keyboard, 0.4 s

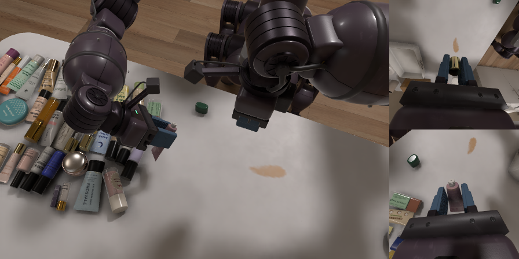R -55 571 302, 77 64 5, 36 -37 -85, 31. L 103 431 266, 1 100 1, 35 -1 94, 21. Camera 1423, 1 88 48, 100 -2 0

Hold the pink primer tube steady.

R> d9 r21 w6 i7 e15 l16 x1 L> a58 w21 x5
